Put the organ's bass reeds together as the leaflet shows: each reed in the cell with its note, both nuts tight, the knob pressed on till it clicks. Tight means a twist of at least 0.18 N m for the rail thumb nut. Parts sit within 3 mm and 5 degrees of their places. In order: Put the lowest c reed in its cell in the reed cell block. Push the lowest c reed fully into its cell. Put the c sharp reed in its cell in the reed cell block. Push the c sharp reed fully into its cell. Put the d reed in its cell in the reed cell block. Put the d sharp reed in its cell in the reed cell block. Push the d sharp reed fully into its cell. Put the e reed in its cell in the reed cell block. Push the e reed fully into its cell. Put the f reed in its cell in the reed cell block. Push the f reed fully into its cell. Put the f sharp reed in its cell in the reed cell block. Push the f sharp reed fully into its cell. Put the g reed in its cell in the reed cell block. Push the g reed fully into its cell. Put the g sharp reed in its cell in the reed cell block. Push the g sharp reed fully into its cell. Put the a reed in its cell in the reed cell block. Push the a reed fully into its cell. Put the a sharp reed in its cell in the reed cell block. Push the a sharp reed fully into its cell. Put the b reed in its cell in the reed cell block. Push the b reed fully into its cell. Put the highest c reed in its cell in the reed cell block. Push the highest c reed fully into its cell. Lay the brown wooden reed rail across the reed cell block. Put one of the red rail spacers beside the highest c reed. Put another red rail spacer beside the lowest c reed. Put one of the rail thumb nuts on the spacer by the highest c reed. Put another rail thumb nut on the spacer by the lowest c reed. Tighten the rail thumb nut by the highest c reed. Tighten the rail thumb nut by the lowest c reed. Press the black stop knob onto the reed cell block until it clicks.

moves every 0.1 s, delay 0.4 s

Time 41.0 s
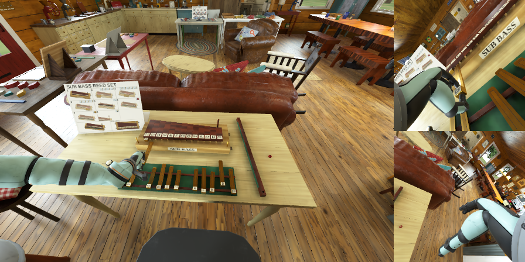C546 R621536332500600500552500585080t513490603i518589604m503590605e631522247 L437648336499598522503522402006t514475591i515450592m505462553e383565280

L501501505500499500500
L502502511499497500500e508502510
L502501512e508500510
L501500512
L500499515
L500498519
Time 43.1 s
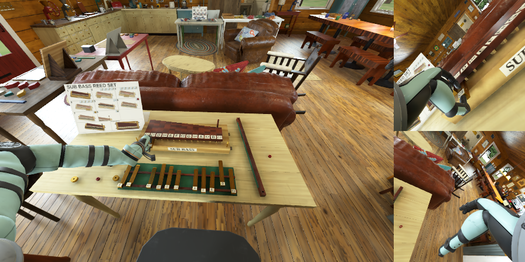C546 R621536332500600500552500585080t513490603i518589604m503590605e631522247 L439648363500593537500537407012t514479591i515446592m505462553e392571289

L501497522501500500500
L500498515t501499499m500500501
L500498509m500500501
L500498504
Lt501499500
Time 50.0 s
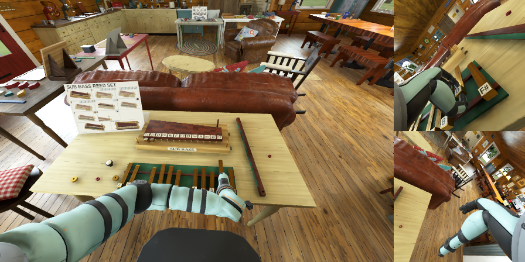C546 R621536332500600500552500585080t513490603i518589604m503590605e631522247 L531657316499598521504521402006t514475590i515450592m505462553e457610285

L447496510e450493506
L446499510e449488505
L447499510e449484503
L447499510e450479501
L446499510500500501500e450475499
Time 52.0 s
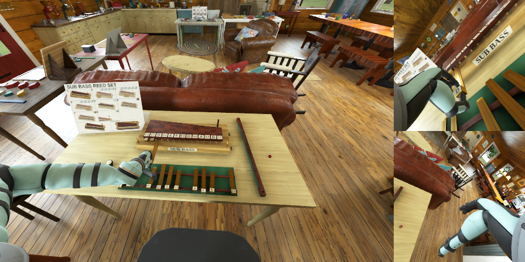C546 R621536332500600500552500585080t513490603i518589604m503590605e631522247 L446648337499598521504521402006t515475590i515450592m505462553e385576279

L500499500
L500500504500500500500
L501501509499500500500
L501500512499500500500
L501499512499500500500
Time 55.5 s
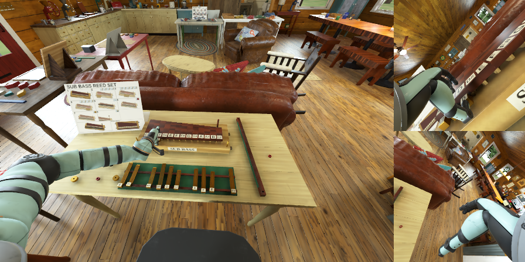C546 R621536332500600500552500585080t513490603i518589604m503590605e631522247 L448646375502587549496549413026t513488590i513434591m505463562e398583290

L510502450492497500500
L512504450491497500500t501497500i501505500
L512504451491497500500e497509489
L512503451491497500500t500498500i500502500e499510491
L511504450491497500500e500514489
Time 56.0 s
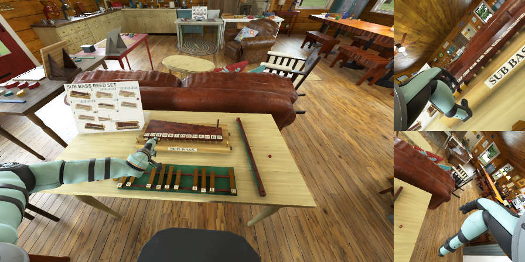C546 R621536332500600500552500585080t513490603i518589604m503590605e632522247 L450644353501590544499544410022t513485590i514437591m505463562e390581283

L510506450491497501500e501518487
L508508453492498501500i500503500e502518486
L504510464495499500500t500499500i500500501
L500510477497499500500i500502500
L498506488i500499500
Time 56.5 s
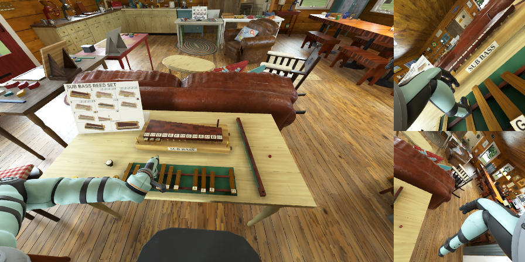C546 R621536332500600500552500585080t513490603i518589604m503590605e631522247 L457647325499596529504529404017t514481590i514441591m505463562e388587276

L498503494
hold
hold
hold
L500507498
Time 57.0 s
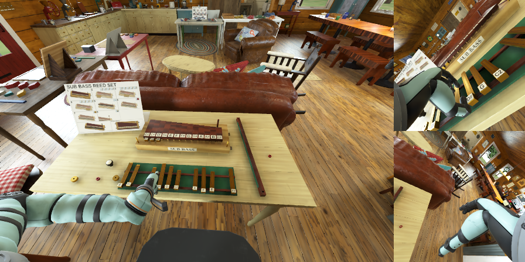C546 R621536332500600500552500585080t513490603i518589604m503590605e631522247 L458651312498598522506522403015t514480590i514442591m505463562e389594269

L500515497500499500500
L500517498e505507500
L500516499e505505501
L500509499e503503500
hold
hold
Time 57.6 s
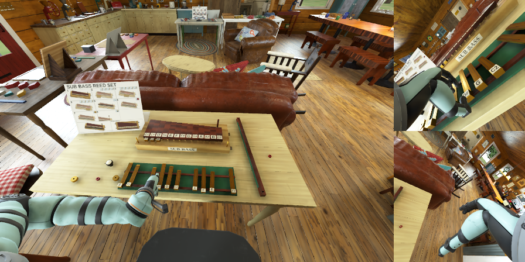C546 R621536332500600500552500585080t513490603i518589604m503590605e631522247 L458655311498598522506522403015t514480590i514441591m505463562e389596268

Lt500498500i500503500
Lt501496500i501505500
hold
Lt501496500i501505500
Li500505500
Li499500500
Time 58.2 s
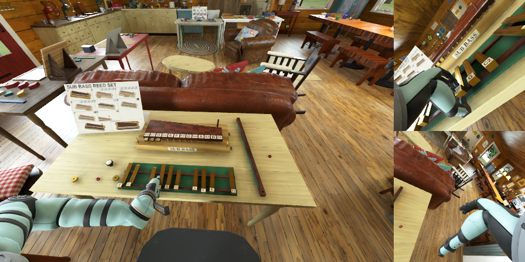C546 R621536332500600500552500585080t513490603i518589604m503590605e631522247 L459660311498598522507522403015t514480590i514442591m505463562e391597268

Lt500498500
Lt499501500i500502499
Lt500498499i501506498m500500499
Lt500496498i501508497m500500497
Lt500495498i501507497
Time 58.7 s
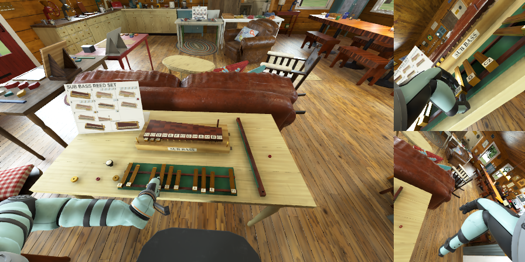C546 R621536332500600500552500585080t513490603i518589604m503590605e631522247 L459660311498598522507522403007t515475590i515447592m505463562e391597268

Lt500493497i501507497m500500497
Lt501493497m500500497
hold
Lm500500497
L499498499
L499489499
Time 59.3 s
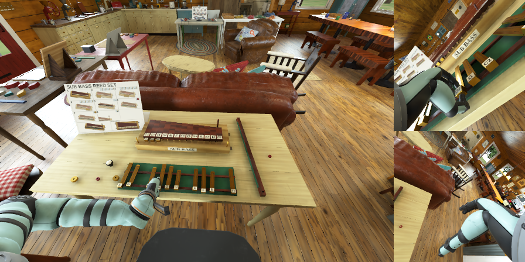C546 R621536332500600500552500585080t513490603i518589604m503590605e631522247 L459660311498598521507522403006t514475590i515450591m505463559e391597268

L500477501m500500498
L498467509e493485508
L495463519e492478514
L493473532501501500500e494475517
L492488543501502500500m500499499e498477519
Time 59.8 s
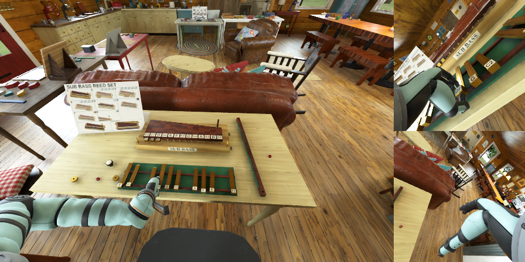C546 R621536332500600500552500585080t513490603i518589604m503590605e631522247 L459657311498598521507521403006t514475590i515449592m506463555e390597268

L492498542500502500500
L494502535500502500500
L496504526
L498506516
L500504508
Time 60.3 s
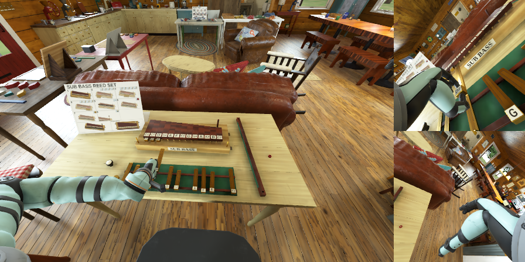C546 R621536332500600500552500585080t513490603i518589604m503590605e631522247 L456645325498598522505522403006t514475590i515449592m506463553e388586276

L500502504
hold
hold
hold
L500500505500499500500
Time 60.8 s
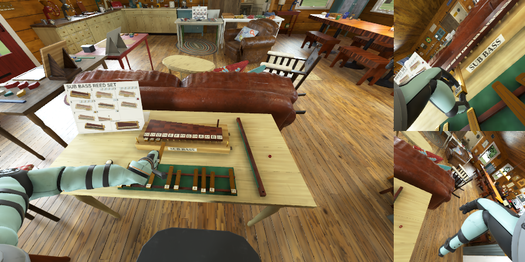C546 R621536332500600500552500585080t513490603i518589604m503590605e631522247 L454648338499598522503522402006t514475590i515449592m506462553e390584280

L500502510e506499508
L500502512500499500500
L500500512
L500499513
L501498516
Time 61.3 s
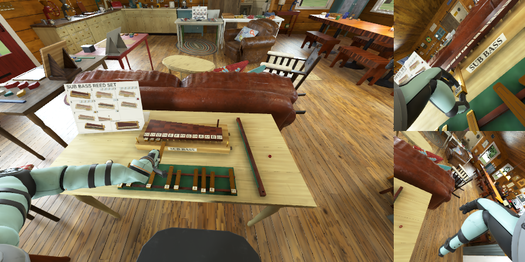C546 R621536332500600500552500585080t513490603i518589604m503590605e631522247 L454649340498598521504521402006t514475590i515449592m506462553e390584281

L501498524
L501498531
L501498531e513495515
L501498526t501495498i501506497e512496513
L500498514t500498499i500502499e507498507
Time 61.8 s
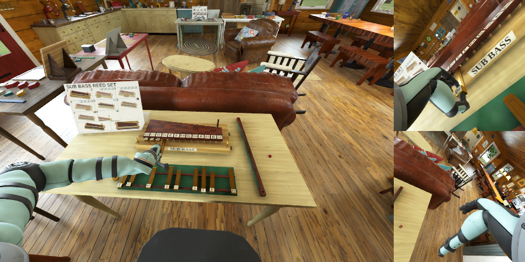C546 R621536332500600500552500585080t513490603i518589604m503590605e631522247 L455650349498598521505521402006t514475590i515449592m506462553e394584284

L500498504t500501500i500499500
Lt500502500
Lt500503500i500498500
Lt500503500i500498499
Lt499505500i499493500m500500501
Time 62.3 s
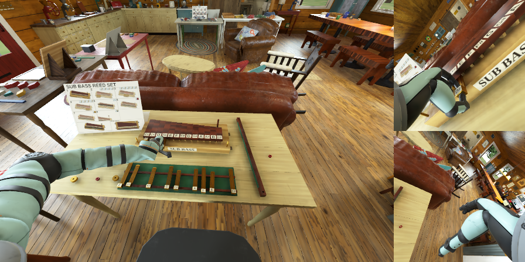C546 R621536332500600500552500585080t513490603i518589604m503590605e631522246 L455650361498598521505521402006t515475590i515449592m506462553e399582290

Lt499509501i499488500m500501505
Lt499509501i499489500m500502506
Lt499506500m500501506
Li499497500m500500505
hold
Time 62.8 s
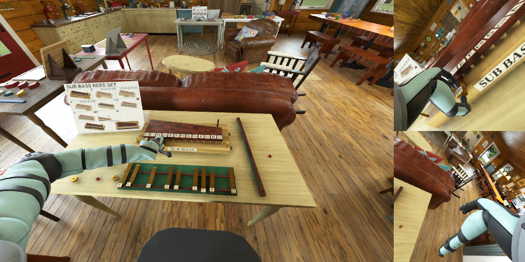C546 R621536332500600500552500585080t513490603i518589604m503590605e631522247 L455650362498598521505521402014t514480590i514444592m505462553e400582291

L500498499501500500500
L500497499505501500500m500500501
L500495499509503499500
L500494500511504499500
L500493500513504500500
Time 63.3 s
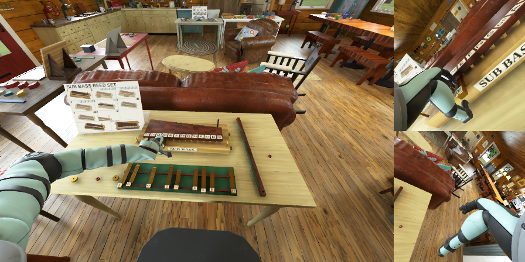C546 R621536332500600500552500585080t513490603i518589604m503590605e631522247 L455650362498598522505522402026t513487591i513435592m505464561e400582291

L500494500514504500500
L501494502513504500500
L501496511509503500500
L500498520e509499509
L501498523502500499500e511496512
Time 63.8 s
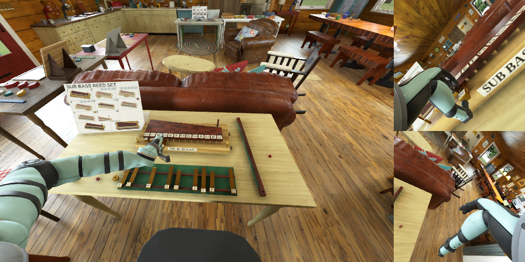C546 R621536332500600500552500585080t513490603i518589604m503590605e631522247 L455647363500592540499540408026t513487591i513434592m505464562e398585287

L501498522
L500498515500500500500
L500498509t500499500
hold
L499498501
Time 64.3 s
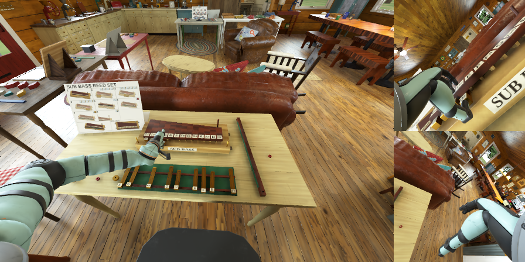C546 R621536332500600500552500585080t513490603i518589604m503590605e631522247 L456646371502587550496550413026t513488591i513434592m505464562e400587289

hold
Lt500498499
L499498499
L498496489
L496493476t500499500i500503500
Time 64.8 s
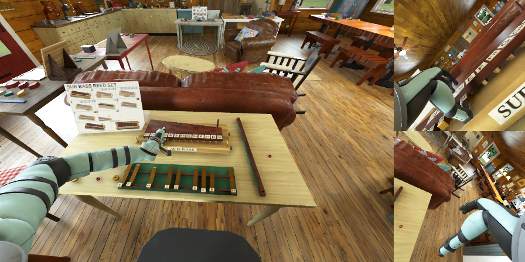C546 R621536332500600500552500585080t513490603i518589604m503590605e631522247 L456646376502587549496549413027t513488591i513434592m505464562e403587291

L490493463499500500500t500501500i501505500e477494483
L482494456497500500500i501505500e472490479
L474497456495499500500t500499500i500501499e471488477
L468501460493498500500t500496500i500502499m500500499e472484476
L466503462492499500500t500499500i500502500m500500501e474481476
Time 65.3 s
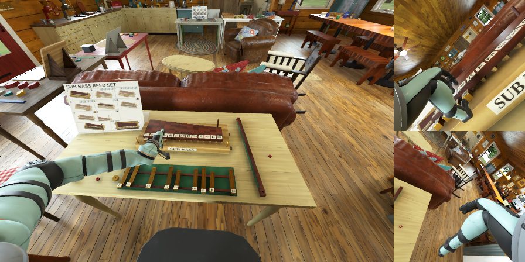C546 R621536332500600500552500585080t513490603i518589604m503590605e631522246 L455644368502587549496549413024t513487590i513436592m505464562e399587287

L466503463492499500500t500496500e475479475
L466503462493498500500t501496500m500500501e477478475
L465502462493498500500
L465502462492499500500t500499500
L466503462492499501500t500499500i501504499m500500499
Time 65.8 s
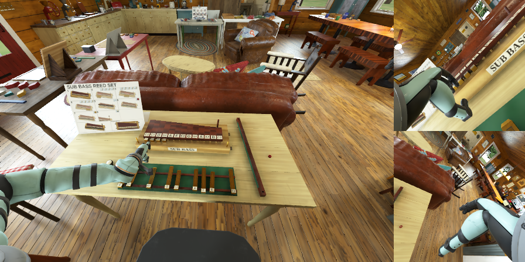C546 R621536332500600500552500585080t513490603i518589604m503590605e631522247 L440645346501592539498539408021t513485590i514440591m505464562e384579275

L467505462493498501500i500501500
L470507463494498500500t500499500i500501500
L480509471496499500500t500499500i499498500
L490509480498500500500m500500501
L495506489i500499500
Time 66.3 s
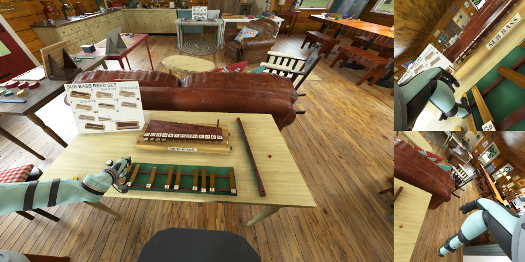C546 R621536332500600500552500585080t513490603i518589604m503590605e632522247 L422647325500596527500527404016t514481590i514443591m505464562e373566261

L498503495
hold
L500499498
hold
hold
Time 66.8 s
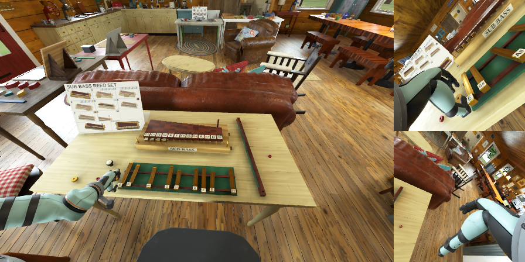C546 R621536332500600500552500585080t513490603i518589604m503590605e632522247 L414651314500598522501522403015t514480590i514441591m505464563e370561253

hold
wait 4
L501507498e502506505
L501515497
L500517499
L500515499
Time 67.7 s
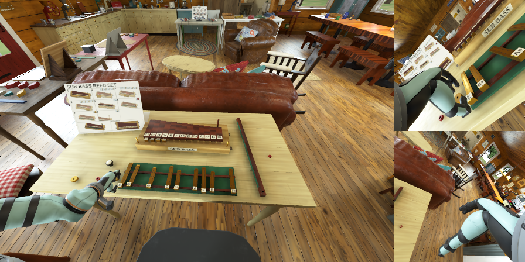C546 R621536332500600500552500585080t513490603i518589604m503590605e631522247 L414652313500598522502522402015t514480590i514441591m505464563e370562252

L500508498
L500502499
hold
Lt501497500i500502500
L500498499t501495500i501505500
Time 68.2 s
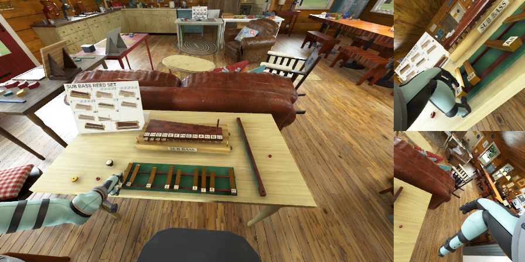C546 R621536332500600500552500585080t513490603i518589604m503590605e632522247 L414659313500598522501522402015t514480590i514441591m505464563e371567254

hold
Li500505500
Lt500498500i500505500
Li500505500
Lt500498500i500499500
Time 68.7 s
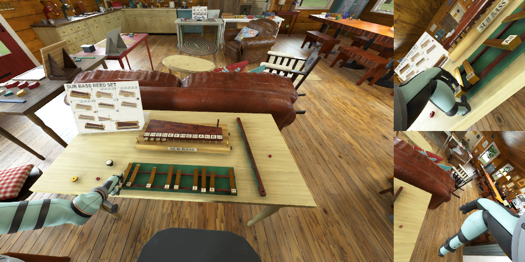C546 R621536332500600500552500585080t513490603i518589604m503590605e631522247 L414660313500598522502522402010t514477591i515444591m505464563e372568254

Lt500500499i500501499m500500499
Lt500498498i501504498m500500498
Lt500496498i501507497m500500497
Lm500500497
Lt501493498i501507498m500500497
Lm500500497
hold
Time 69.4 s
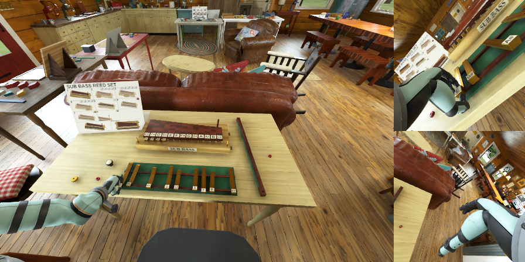C546 R621536332500600500552500585080t513490603i518589604m503590605e631522247 L414660313500598522502522402006t514475590i515448591m506464562e372568254

Lt501493497i501506497m500500497
L500498499
L500490499
L501479500m500500498
L506468502
L515463505500499500500
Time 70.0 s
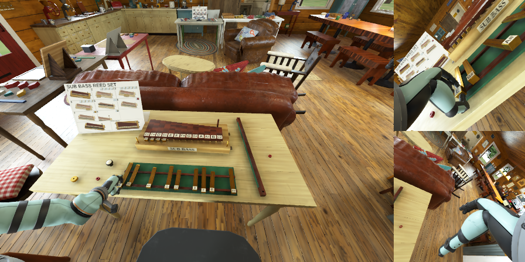C546 R621536332500600500552500585080t513490603i518589604m503590605e631522247 L414660313500598522502522402005t514475590i515450592m506464557e372568254

L528473511m500499499
L539486516e509517523
L543494518e514527528
L544497519e517531528
L544498518e521531529
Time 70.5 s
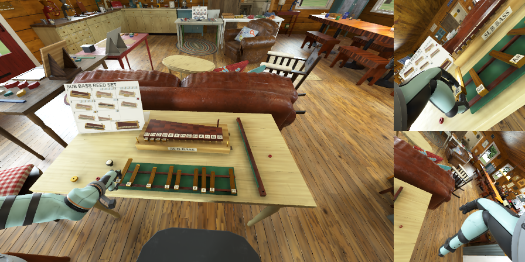C546 R621536332500600500552500585080t513490603i518589604m503590605e632522247 L418648314499598522502522402006t514475590i515450592m506464554e371560254

L544498517e525531529
L544498517501499500500e528530528
L543498517e531527527
L536500517
L526504517
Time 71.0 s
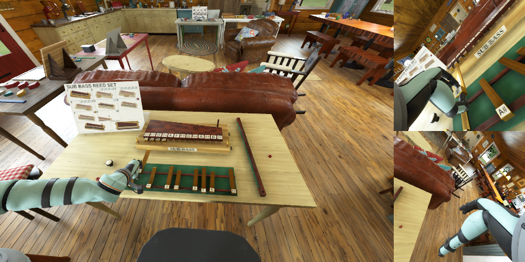C546 R621536332500600500552500585080t513490603i518589604m503590605e631522247 L441645324499598521502521402006t514475590i515450592m506463553e378574268

L515506515
L506506512
L501504507
L499501503
hold
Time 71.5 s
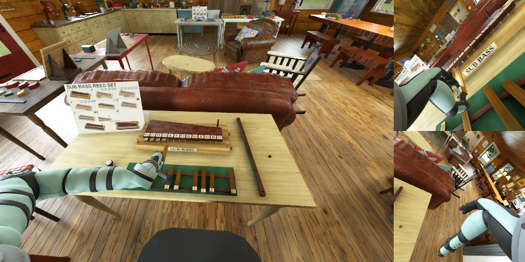C546 R621537332500600500552500585080t513490603i518589604m503590605e631522247 L461646335499598522503522402006t514475590i515450592m506463553e393587281

hold
L500499505498499500500
L500500511496498500500
L500500512
L500500511499499500500
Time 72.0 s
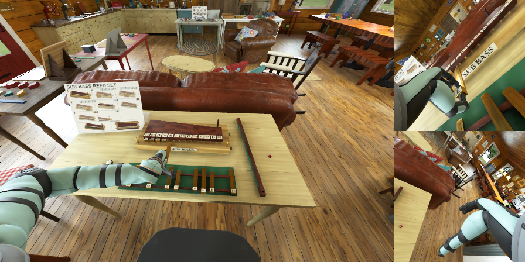C546 R621536332500600500552500585080t513490603i518589604m503590605e631522247 L463649339499598522503522402006t514475590i515450592m506463553e396589283

L500499512e506496509
L501498515
L501498522
L501498529501500500500
L501498530
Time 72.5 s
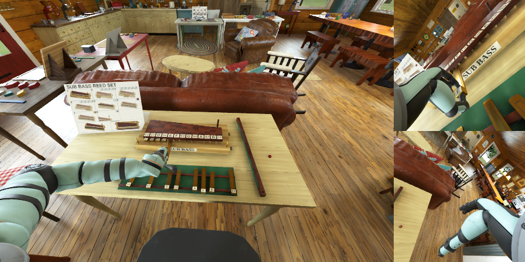C546 R621536332500600500552500585080t513490603i518589604m503590605e631522247 L463649343499598518505518402006t514475590i515450592m506463553e398588286

L501498525t501495498i501505497
L500497514t500498499i500502499e507496507
L499498504502500500500t500501500i500499500e502497503
L499497500505501500500t500502500i500499500
L499495499508503499500t500502500i500498500
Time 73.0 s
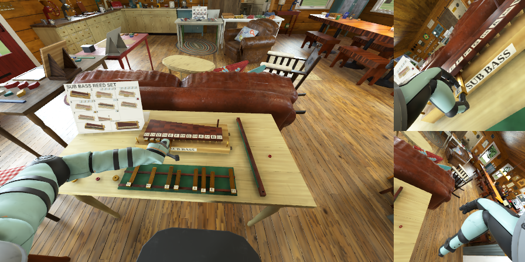C546 R621536332500600500552500585080t513490603i518589604m503590605e631522247 L464650357498598518506518402006t514475590i515450592m506463553e404586292

L500495499510503499500t500503500i500498500
L500496500511503500500t499505500i499493500m500500501
L500495500512504500500t499510501i499488500m500501505
L500495500512504500500t499509500i498488499m500500505
L500496502512503499500m500500505
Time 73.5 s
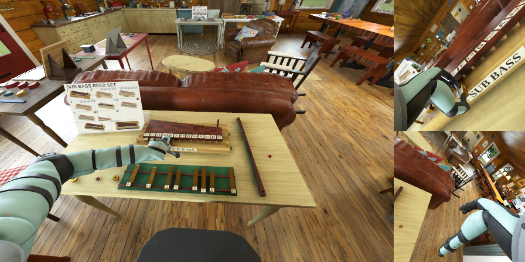C546 R621536332500600500552500585080t513490603i518589604m503590605e631522247 L464649362499597524504524403008t514476590i515448592m506463553e404586292

L499497505510503499500m500500505
L500497512506502500500i500499500
L500498518e510497509
L501498521501500500500t500499500e511495512
L501498520t501499500e510496510
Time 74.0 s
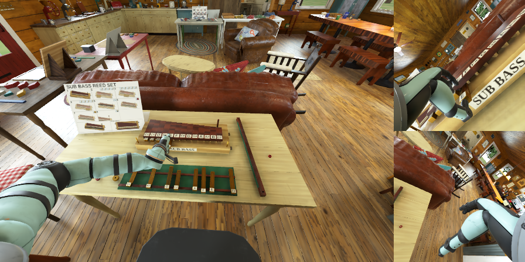C546 R621536332500600500552500585080t513490603i518589604m503590605e631522247 L464647363501590543498543410024t513486591i513436592m506463558e402590288

L500498514e508498507
L499498508t500499500e505498504
L499498503
hold
hold
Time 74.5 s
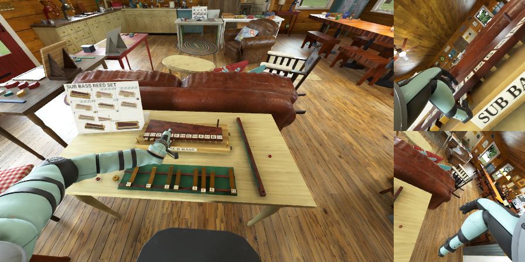C546 R621536332500600500552500585080t513490603i518589604m503590605e631522247 L465646373502587550496550413026t513487590i513434592m506463562e407589292

hold
L499496487
L501493472t499499500i500503500
L508493460498499500500i501505500e488505488
L517494453496499500500t500501500i501505500e495508490
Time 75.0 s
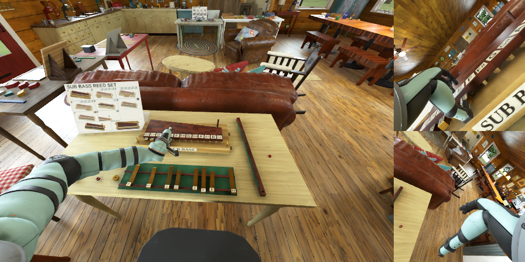C546 R621536332500600500552500585080t513490603i518589604m503590605e631522247 L465646375502587550496550413027t514488591i513434592m506463562e408589294

L525498454495499500500i501505500e505515492
L532501457494498500500t500497499i500502499e515521494
L536502459493498500500t500498500i500502500e521525494
L536502460493498500500t501495500e525526493
L535502460493498500500t501496500e528527491
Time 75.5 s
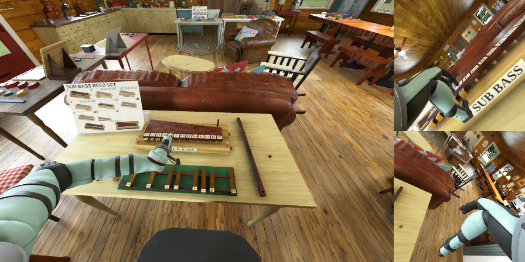C546 R621536332500600500552500585080t513490603i518589604m503590605e631522246 L469644359502588547497547412024t513487591i514438592m506463562e403591288

L535502459493499500500t501496500e531527488
L535502459493499500500t500499500i500502500e534527485
L534502460493498500500t500497499i501504498m500500499e536526482
L533504459494498500500t500501500i500501500m500500501e537525479
L530505460494499500500t500499500i500498500e534521477
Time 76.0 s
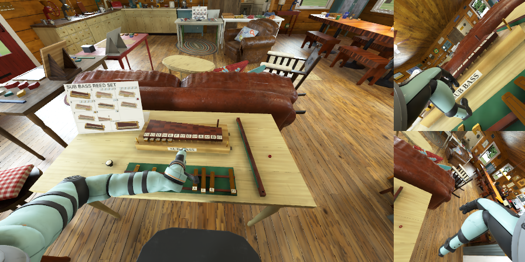C546 R621536332500600500552500585080t513490603i518589604m503590605e631522247 L488645337500593536500536407018t514483591i514441592m506463562e414605284

L518508467496499500500e521515480
L506510476498499500500e508508486
L499508486e501504492
L498504494
hold
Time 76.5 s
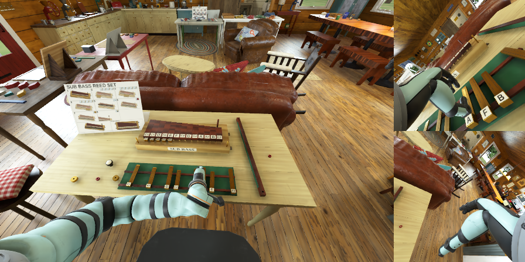C546 R621536332500600500552500585080t513490603i518589604m503590605e631522247 L507648315500597524503524403015t514481590i514443591m506464562e433619273

L499499499
hold
hold
hold
hold
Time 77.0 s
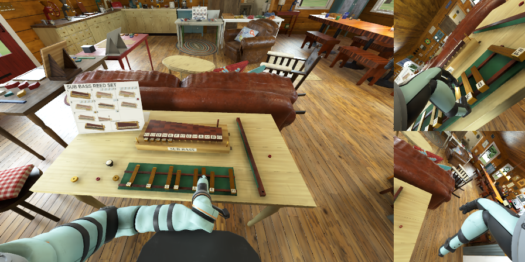C546 R621536332500600500552500585080t513490603i518589604m503590605e631522247 L509652308499598522504522403015t514480590i514441591m506463563e435621269

L498499499
hold
hold
hold
L499506499
L499514498
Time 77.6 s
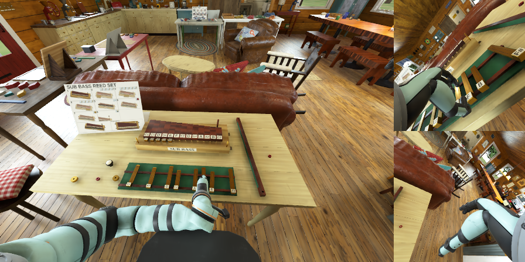C546 R621536332500600500552500585080t513490603i518589604m503590605e631522247 L509652308499598522504522402015t514480590i514441591m506463563e435621269

L499517498
L499516498
L499509499
hold
hold
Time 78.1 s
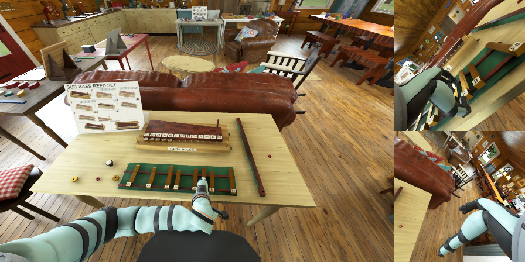C546 R621536332500600500552500585080t513490603i518589604m503590605e631522247 L509656307499598522504522403015t514480590i514441591m506463563e435621269

Lt500497500i500502500
Lt501495500i500505500
hold
Li501504500
Li500505500
Lt500499500i500499500
